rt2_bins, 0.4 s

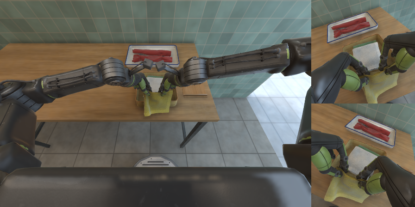R 430 -31 120, -15 36 -92, 99 3 -15, 2, tips 12 37 124, 25 51 126, 6 58 124, -10 43 56, -22 41 51. L 429 36 122, -15 -39 -91, -99 -2 17, 3, tips 16 -37 124, 26 -52 126, 6 -59 123, -10 -43 56, -22 -42 51. Base. Head 0 57. Camera 93 0 545, 54 0 -84, 0 -100 0

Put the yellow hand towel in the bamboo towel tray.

0 148 128 124 128 127 126 255 128 128 128 128 128 128 128 128 128 128 128 128 128 128 128 148 128 123 128 125 126 255 128 128 128 128 128 128 128 128 128 128 128 128 128 128 128 128 128 128 128 128
